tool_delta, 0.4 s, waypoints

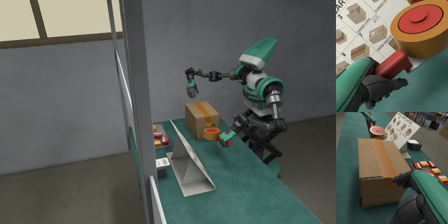R 204 798 1898, 35 91 -22, -35 -9 -93, 96, tips 15 -12 123, 21 104 125, 4 106 125, -12 107 122, -28 105 102. L 320 898 1257, 4 100 -2, 100 -4 6, 0, tips 42 -49 122, 17 -33 84, 6 -30 75, -8 -26 74, -18 -27 80. Base. Camera 1021, -2 45 89, 100 5 0

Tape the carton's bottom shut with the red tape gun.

R469488528481514460500t500500500i500502500m500500500r500501500l500500500 L486506581476512480500t498490497i498504494m500499499r499499499l503500499 B500500500
